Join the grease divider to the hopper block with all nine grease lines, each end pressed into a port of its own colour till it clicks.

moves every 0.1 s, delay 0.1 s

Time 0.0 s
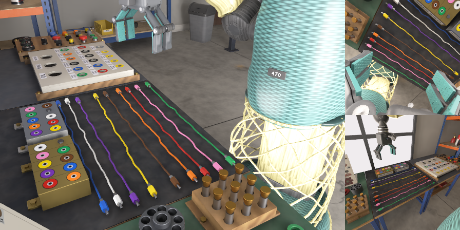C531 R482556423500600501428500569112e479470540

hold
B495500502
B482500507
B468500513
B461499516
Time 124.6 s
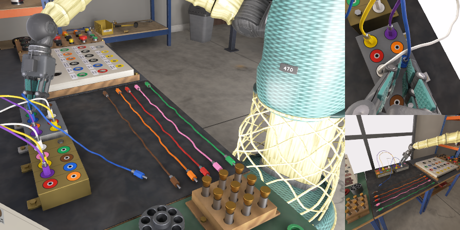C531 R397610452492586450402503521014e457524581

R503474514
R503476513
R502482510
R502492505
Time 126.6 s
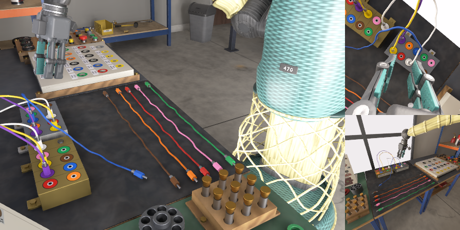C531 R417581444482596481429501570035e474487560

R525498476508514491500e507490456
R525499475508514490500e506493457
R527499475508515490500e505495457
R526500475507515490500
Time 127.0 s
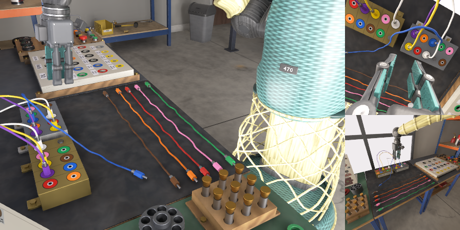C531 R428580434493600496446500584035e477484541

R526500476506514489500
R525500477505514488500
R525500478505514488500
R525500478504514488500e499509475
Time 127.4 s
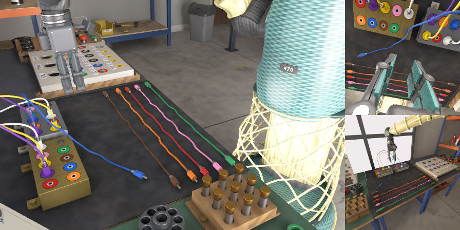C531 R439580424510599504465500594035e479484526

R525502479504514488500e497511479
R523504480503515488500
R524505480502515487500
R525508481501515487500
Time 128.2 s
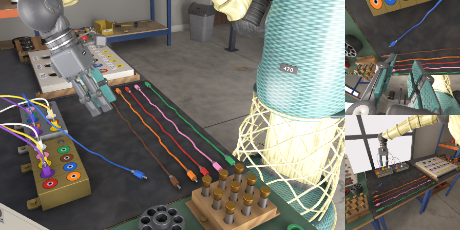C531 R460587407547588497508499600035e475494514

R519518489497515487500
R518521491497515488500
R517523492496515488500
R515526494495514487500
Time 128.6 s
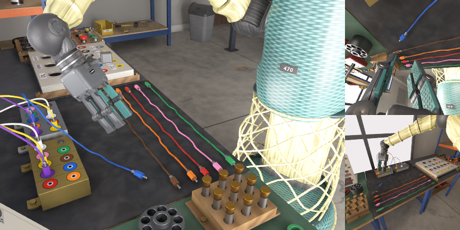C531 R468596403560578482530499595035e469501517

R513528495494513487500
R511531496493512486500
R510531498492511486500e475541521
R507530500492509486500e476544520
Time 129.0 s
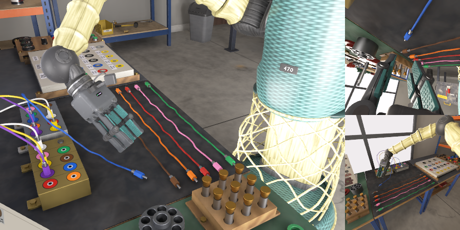C531 R473608401569562464546499589035e460515524

R504527501492506487500e479543517
R501523501493503489500e483540512
R499519501494501492500
R499513501496501494500
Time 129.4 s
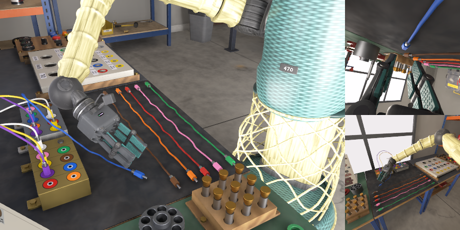C531 R474618401576546455551500586035e453531529

R500508501497500496500
R500504501499500498500
hold
hold
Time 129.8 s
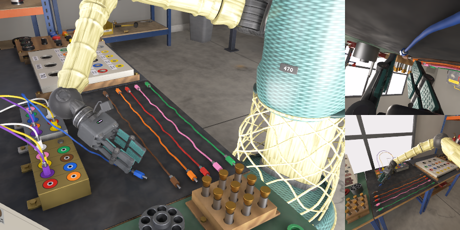C531 R474621401578542454551499586035e452535529

hold
hold
hold
R501500499
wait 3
R500499500499504500484
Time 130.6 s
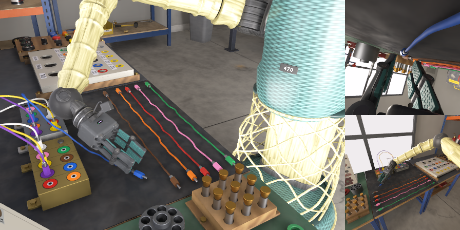C531 R474621401578542454551500586035e452535529

R499500499499508500500
R499502500500508500500
R500506499500507500500
R500509499
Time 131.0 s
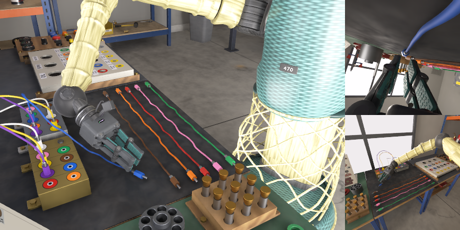C531 R473621401574542447558500581019e451535533

R500509500
R500507500
R501505500
hold
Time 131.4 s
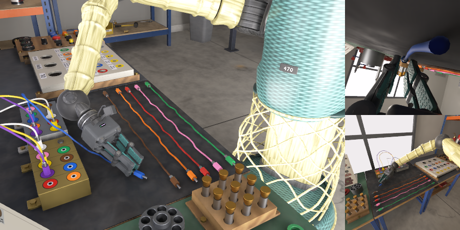C531 R473625401572542445561500579019e451537533

hold
R501501500500500500481
hold
hold
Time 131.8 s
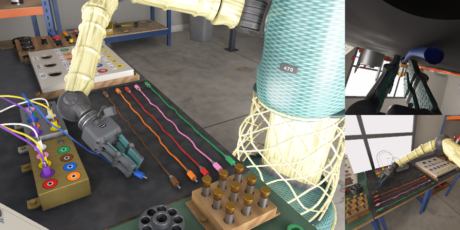C531 R473625401572542445561500579015e450537533

hold
hold
hold
R500496499501500501500
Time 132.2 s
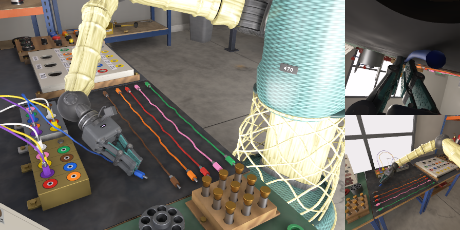C531 R473625401572542445561500579008e450537533

R500489499503500503500
R499479498505499506500
R498470497506497509500
R496466495508495512500
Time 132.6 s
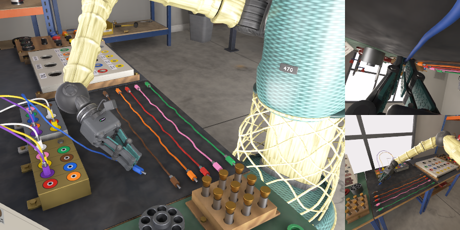C531 R473618400569550449560500580008e454527531

R494465494509494513500e522453479
R492465494509492514500e524457476
R491467494509490514500e526461473
R489469494509490514500
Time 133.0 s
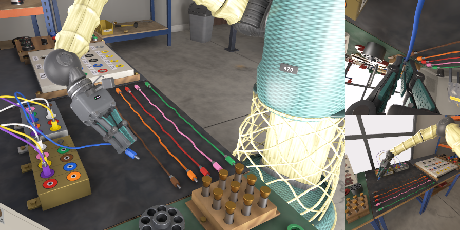C531 R469603398562569464550500587008e464508522

R489470493508490514500
R488470494507489514500
R487470494506489514500
R486472494506489515500
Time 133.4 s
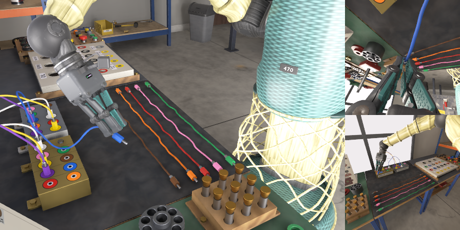C531 R464590396551584480536500593008e475496511

R486474494505489515500
R487477495505489515500e520485481
R487481496504489515500
R487485496503489515500
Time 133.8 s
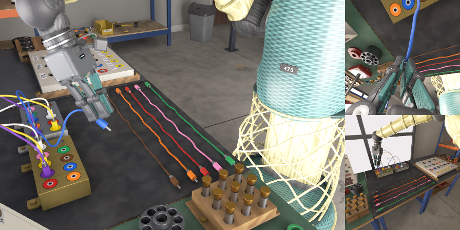C531 R457580393534594493521500598008e484489503

R487490497503489515500
R488493497502489516500
R488496498501489516500
R488498499501489516500
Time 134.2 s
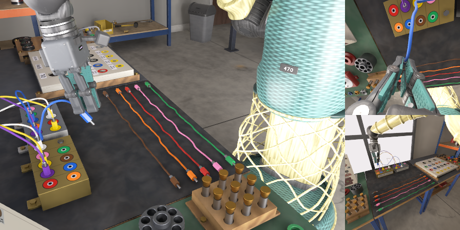C531 R452577392512599499504500600008e491484498

R489500499500489516500
R489500499499489516500
R491499501499489515500
R493500502498489515500
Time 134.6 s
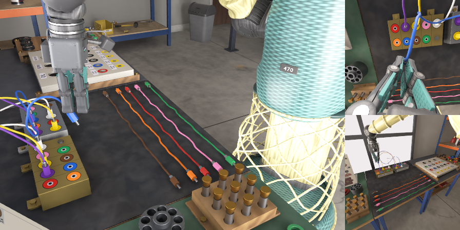C531 R447577392489599499488500599008e498478497

R494501502497490515500e515485505
R495502502497489515500e514486506
R495505503497488514500
R496514503496487512500
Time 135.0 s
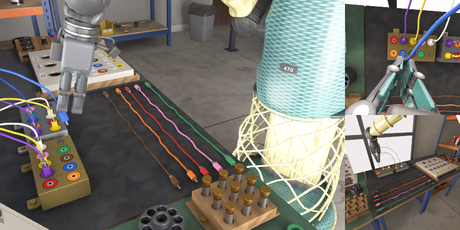C531 R444579393469595491471500596008e504472499

R497526503496486509500
R497536504498488506500
R498541502499491503500e493509491
R500539501e492512489
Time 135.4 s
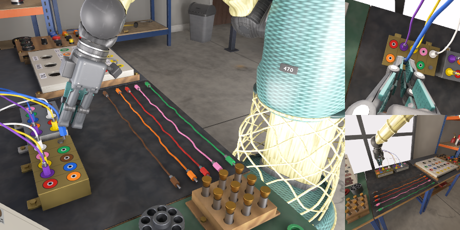C531 R443593394462591481455499589008e504473497

R500533501500498500500
R501524501
R501516500
R501508500
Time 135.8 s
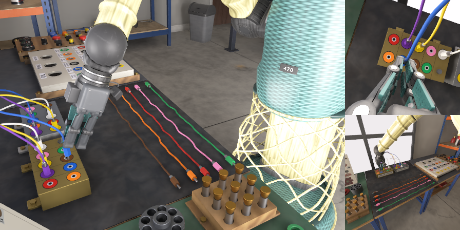C531 R443604395463591481453500588008e503477492

R500503500
hold
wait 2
R501503499499500500500
R500506499499500499500
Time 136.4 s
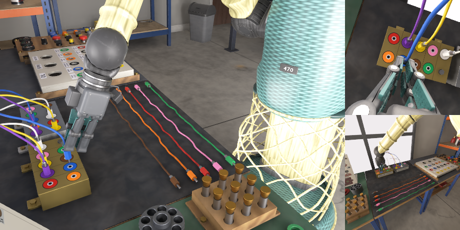C531 R443605395463591481453500588008e503477492

R500507500
R500506500
R501505500
R500505500
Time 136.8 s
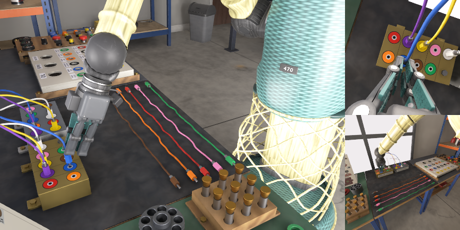C531 R443608395464591480453501588008e502479491

R500504500
hold
hold
R500504500
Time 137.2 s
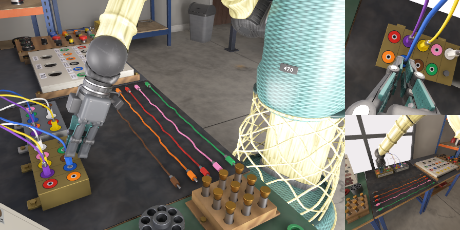C531 R443609395463591480453501588008e502479490

R500507500
R500510500
R500510500
R501510501
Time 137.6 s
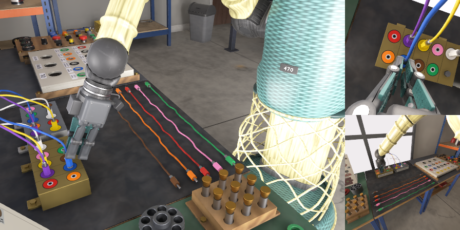C531 R443610394463590480453501588008e503479488

R500511500
R500511500
R500512500
R501513500
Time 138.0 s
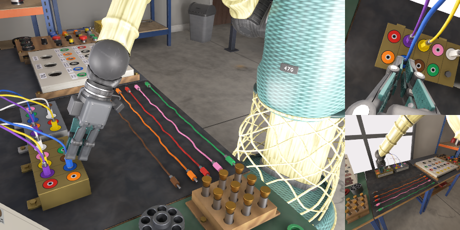C531 R443611395462590479453501589008e504480487

R500510500
R501511500
R501512500
R501513500
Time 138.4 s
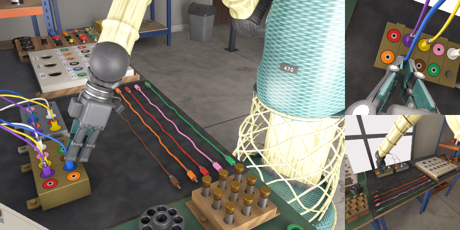C531 R443612395461590479454501589008e504479486

Re488509502
R500514500
hold
hold
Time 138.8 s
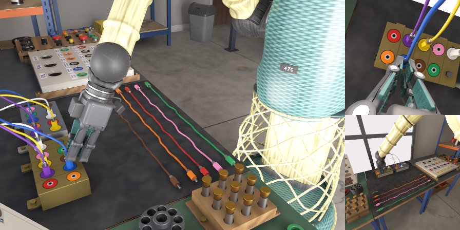C531 R443612395461590479454501589008e504480486

hold
R501507500
R501502500
R501499500
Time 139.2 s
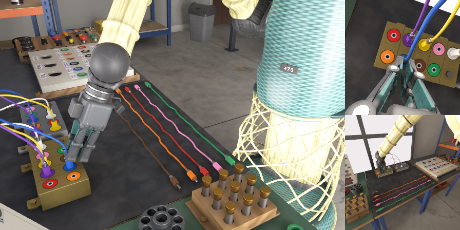C531 R443612395462590480454500589008e503480487

R501498500
R501497499
hold
hold
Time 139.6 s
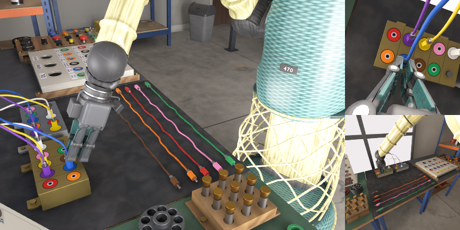C531 R443612395464591481454500589008e502480488

R501499500500500500500
hold
hold
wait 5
R500499500500500500527
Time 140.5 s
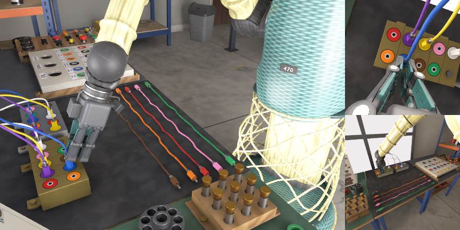C531 R443612395463591481454500589008e502480488

hold
hold
hold
R501498500
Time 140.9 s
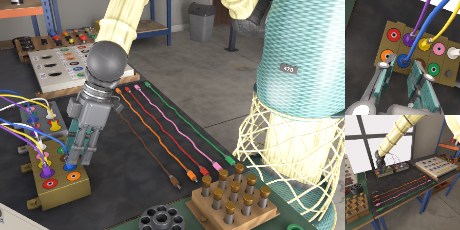C531 R443612395463591481454500589035e502480488

R504490501499500500500
R507479503
R510467505
R512459506500502500500e510479522
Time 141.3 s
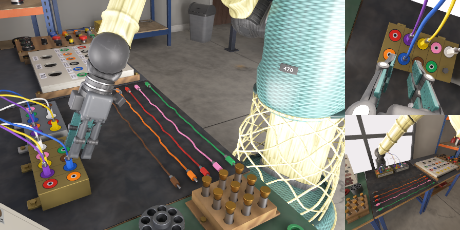C531 R445604396463591480454501589035e504475493

R513453504500506500500
R514452502501510499500
R515461498502514496500
R514474494502516493500
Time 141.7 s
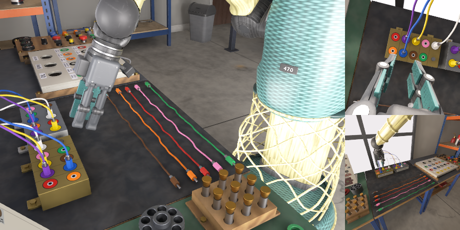C531 R451584397463592486466501594035e512467498

R511486493503516491500e498504494
R511493493503516489500
R512497494502515488500
R513498494501514487500
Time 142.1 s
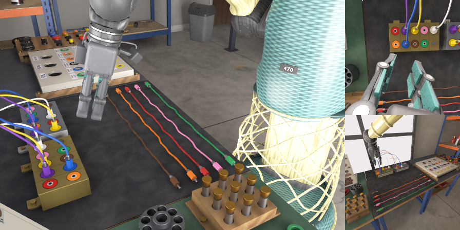C531 R456580394473596496487501599035e511468496

R514499495501514486500
R515499496500514486500
R516500496499513486500
R517499496498513486500
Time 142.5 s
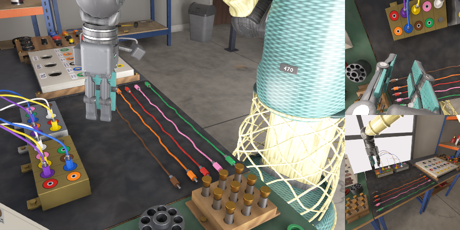C531 R463580392495600500510501599035e505473495

R517500497498513486500e484509508
R517501498497513486500
R517501499496513486500
R518500499495513487500
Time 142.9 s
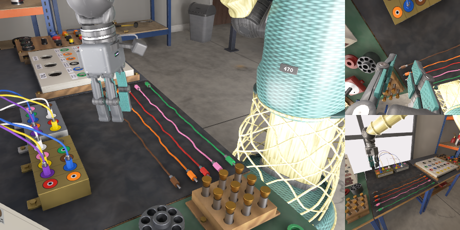C531 R470580391515599494530501595035e499476499

R519501499495514487500
R519503501495514487500
R519506501494513487500
R520508502493513488500
